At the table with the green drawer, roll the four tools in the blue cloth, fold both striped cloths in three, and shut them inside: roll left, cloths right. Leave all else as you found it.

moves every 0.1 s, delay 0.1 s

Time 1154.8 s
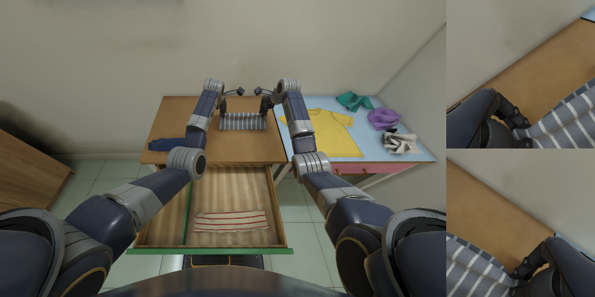C555 R549637398489599493500507600000t515533624i523547625m506548624r490543556l478541551e563605301 L498637398509599493499493400000t515468624i524453624m506453625r490457556l478459551e471598301 E500554

R500498498 L499499497
R500497496 L499497496
R499495493 L499494493501500500500
R499491489 L499491490
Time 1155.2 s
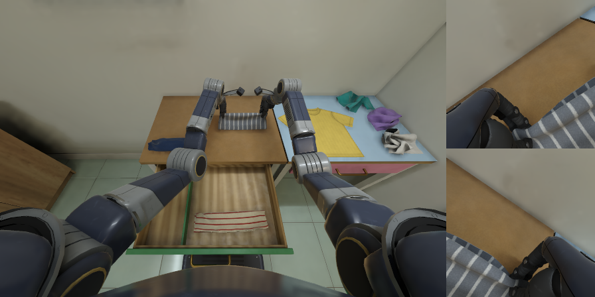C555 R549636398489599493500507600000t515533624i523547625m506548624r490543556l478541551e563605300 L498636398509599493499493400000t515468624i524453625m506453625r490457556l478459551e471599301 E500554

R499489487501500500500 L499490487501500500500
R499489486 L498488486
R499489485501500500500 L498489486501500500500
R499488486 L499488486
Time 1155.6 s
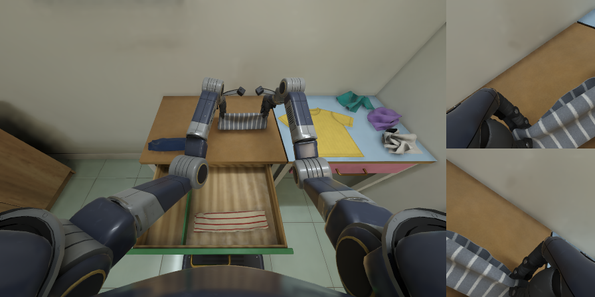C555 R549632392489599495500505600000t515533624i523547625m506547624r490543556l478541551e564608298 L497632392509599495499495400000t515468624i524453625m506453625r490457556l478459551e472603297 E500554

R499488486501500500500 L499489485501500500500
R499489485 L498489485
R498490482501500500500 L498490483
R497491479 L497491479501500500500
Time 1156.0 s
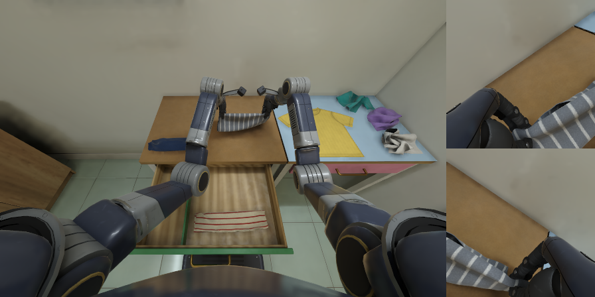C555 R549627386489599497500503600000t515533624i523547625m506547624r490543556l478541551e565612294 L497627386509599496500496400000t515468624i524453625m506453625r490457556l478459551e473608294 E500554

R496493477501500500500 L496493476
R495494475 L496494475501500500500
R495495474501500500500 L495495475501500500500
R495495475 L495495475501500500500
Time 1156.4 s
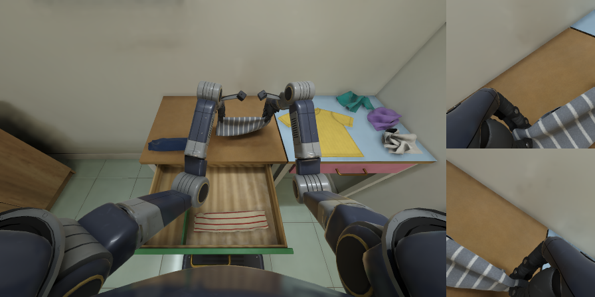C555 R547624376489599499500501600000t515533624i523547625m506547624r490543556l478541551e565617289 L496624376509600499500499400000t515468624i524453624m506453625r490457556l478459551e473614288 E500554

R495495474 L495495474
R495496474500500500500 L494497473500500500500
R494498473e501510486 L494499473
R493499473 L494499473
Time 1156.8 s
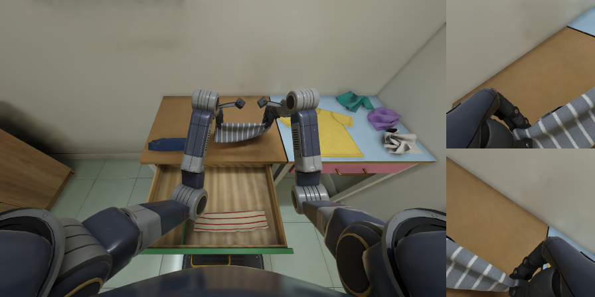C555 R545623365489599500501500600000t515533624i523547625m506547624r490543556l478541551e564622283 L493623365510600500500500400000t515468624i524453624m506453625r490457556l478459551e471620281 E500554

R493500473 L493500473
R493501472 L493501473
R493501472 L493501472
R493500473 L492500472
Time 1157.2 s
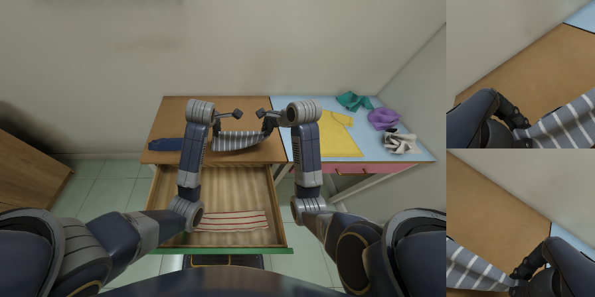C555 R542623353489599500501500600000t515533624i523547625m506547624r490543556l478541551e564627276 L490623353510600500500500400000t515468624i524453624m506453625r490457556l478459551e468625274 E500554

R493500473 L492500473
R493501472 L493501473
R493501472 L493501473
R493501473 L493501473
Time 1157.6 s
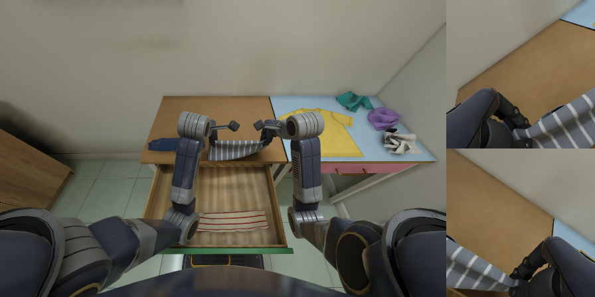C555 R539623341489599500501500600000t515533624i523547625m506547624r490543556l478541551e561631268 L487624341510600500500500400000t515468624i524453624m506453625r490457556l478459551e465629267 E500554

R493503474 L494503473
R493507475 L494507475
R494509476 L494510477
R495511478 L495511478499500500500
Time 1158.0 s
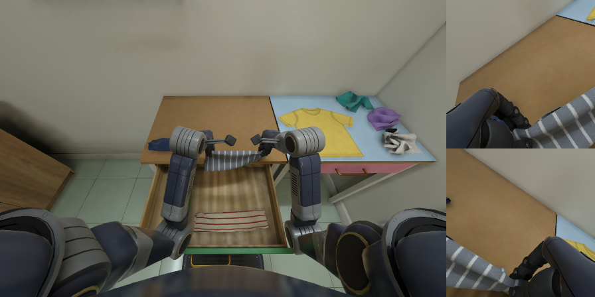C555 R536626330489599500501500600000t515533624i523547625m506547624r490543556l478541551e558634259 L485626330510600500500500400000t515468624i524453624m506453625r490457556l478459551e460633259 E500554

R495513479499499500500 L495512478
R495513479498499500500 L495513478498500500500
R495513478498500499500 L495514478
R495514478 L495514479
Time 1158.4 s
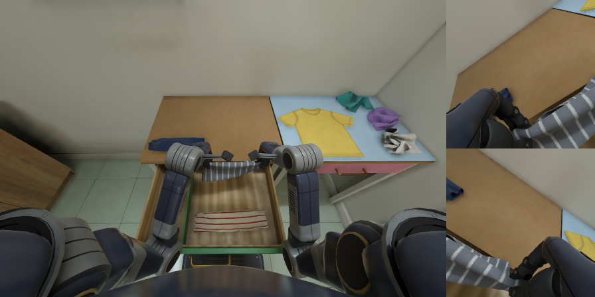C555 R534631320489599498500502600000t515533624i523547625m506547624r490543556l478541551e554636246 L482632320510600498500498400000t515468624i524453624m506453625r490457556l478459551e452636249 E500554

R495514480499500500500 L495514480499501500500
R496514482 L496514482498501500500
R498515486499500500500 L497515486
R499517491498500500500 L498517491498500500500
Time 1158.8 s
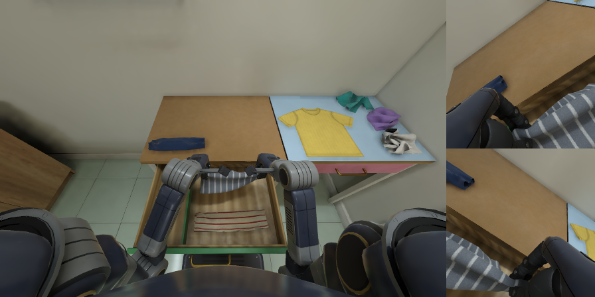C555 R534635314489599497500503600000t515533624i523547625m506547624r490543556l478541551e550633233 L482636314510599496500496400000t515468624i524453624m506453625r490457556l478459551e445634241 E500554

R499518494 L499518494
R499519495499500500500 L500519495499500500500
R500518495498500500500 L500518495498500500500
R500518495 L499518495
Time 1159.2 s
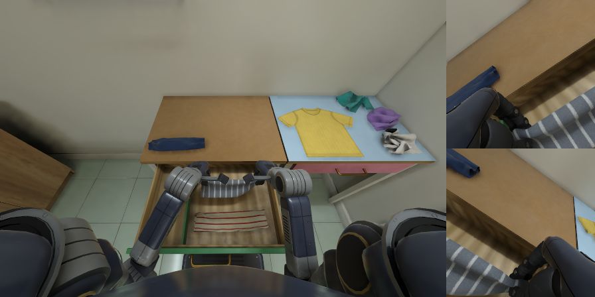C555 R532646310490599494500506600000t515533624i523547625m506547624r490543556l478541551e545634221 L480647310510599494499494400000t515468624i524453624m506454625r490457556l478459551e437636233 E500554

R500518496499500500500 L499518496499500500500
R499518495498499500500e492495487 L499518495498500500500
R499518495 L500518495
R500517496499500500500 L500517496499500500500
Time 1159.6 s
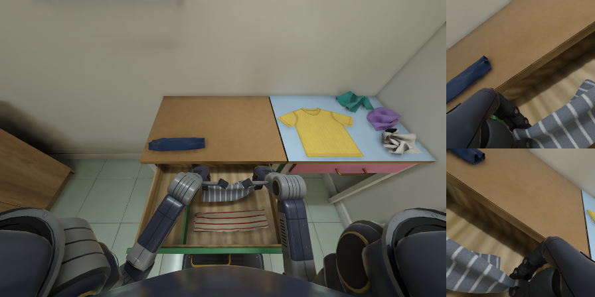C555 R533651310489599491499509600000t515533624i523547625m506547624r490543556l478541551e544629218 L482651310509599491500491400000t515468624i524453624m506454625r490457556l478459551e435632231 E500554

R500513496 L499514497e491498497
R500509497499500500500 L500509498499500500500
R500505498 L500505498
hold
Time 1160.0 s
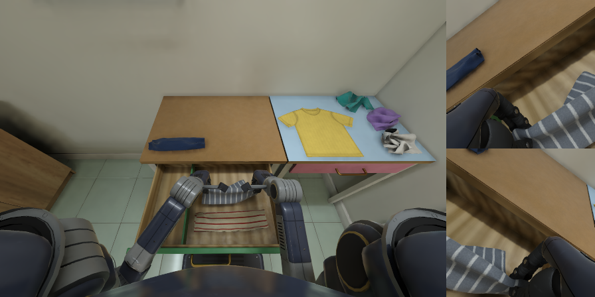C555 R533657309489599489499511599000t515533624i523547625m506547624r490543556l478541551e543627214 L482658309509599489500489401000t515468624i524453624m506454625r490457556l478459551e432631229 E500554

hold
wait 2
R500500500
R501500501 L501500501
hold
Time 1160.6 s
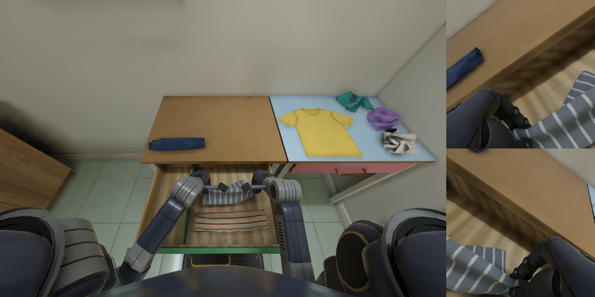C555 R533658309489599489499511599000t515533624i523547625m506547624r490543556l478541551e542627214 L482658309509599489500489401000t515468624i524453624m506454625r490457556l478459551e432631229 E500554

hold
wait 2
R499500500 L499500499
R498502500 L498501500
R497503501 L496503501
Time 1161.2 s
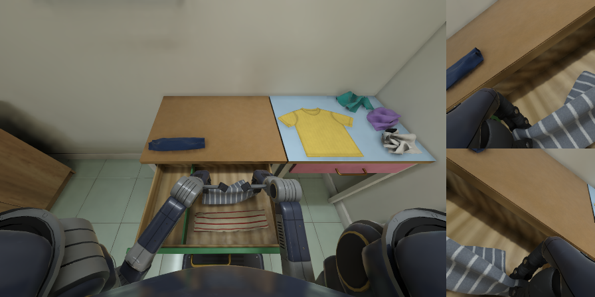C555 R533658309489599489499511599000t515533624i523547625m506547624r490543556l478541551e543628215 L482658309509599489500489401000t515468624i524453624m506454625r490457556l478459551e432631229 E500554

R495504502499500500500 L495505502499501501500
R494505502499500501500 L495505502
R495506502499500501500 L494505503499500500500
R495506503 L494506503
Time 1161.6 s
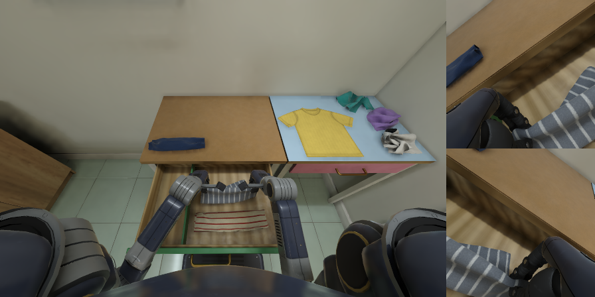C555 R529663308489599488499512599000t515533624i523547625m506547624r490543556l478541551e541631214 L478663308508599488498488401000t515468624i524453624m506454625r490457556l478459551e430634227 E500554

R494505503499500500500 L494506502499500501500
R494505502 L494505502
R495506502499500501500 L494505503499500501500
R495505503 L495505503
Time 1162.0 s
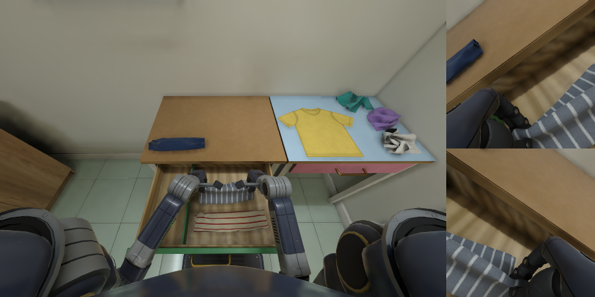C555 R527666310488598486499514599000t515533624i523547625m506547624r490543556l478541551e542632216 L475666310508599486499486401000t515468624i524453624m506454625r490457556l478459551e431634227 E500554

R495504504499499501500 L496505503499500501500
R495505503 L495505503
R495505503 L495504503499500501500
R495504503499500500500 L495504503
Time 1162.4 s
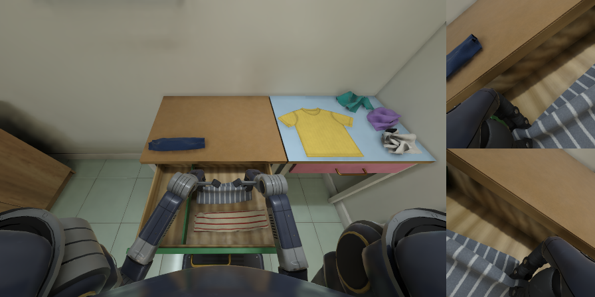C555 R524668311487598485498515599000t515533624i523547625m506547624r490543556l478541551e543633218 L473668311506599485499485401000t515468624i524453624m506454625r490457556l478459551e432634227 E500554

R496504503 L496505503499500501500
R496505502499500501500 L496504503
R496504502 L496503502500500501500
R497502502 L497503501500500501500
